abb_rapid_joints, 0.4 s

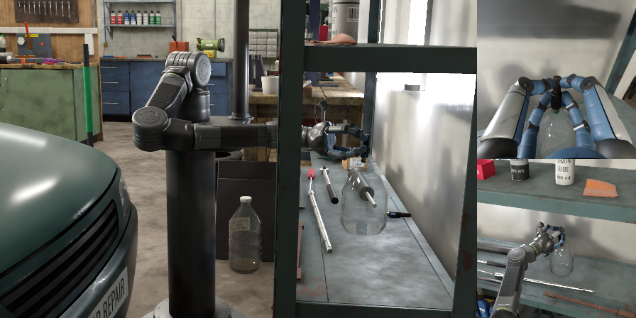R joints 18 116 74 120 -31 -38 44, 331 536 844, 38 92 1, 67 -27 -69, 20, tips 0 -15 146, 18 0 146, 1 20 147, -21 -1 146. Camera 1774 351 1110, -97 -10 -22, -11 99 1
MoveAbsJ [18.0,116.1,73.6,120.1,-31.4,-38.4,44.0], vmax, fine, tool0;
g_MoveTo 19.5;
Set_thumb [0.0,-15.1,146.2];
Set_index [17.9,0.1,145.7];
Set_middle [1.5,20.4,146.7];
Set_ring [-20.6,-0.6,145.8];

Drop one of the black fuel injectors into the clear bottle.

MoveAbsJ [16.8,116.4,73.3,118.3,-35.0,-38.2,47.0], vmax, fine, tool0;
g_MoveTo 4.6;
Set_thumb [0.0,-6.2,141.4];
Set_index [11.2,-4.9,143.0];
Set_middle [-4.8,6.8,140.2];
Set_ring [-8.5,5.3,140.8];
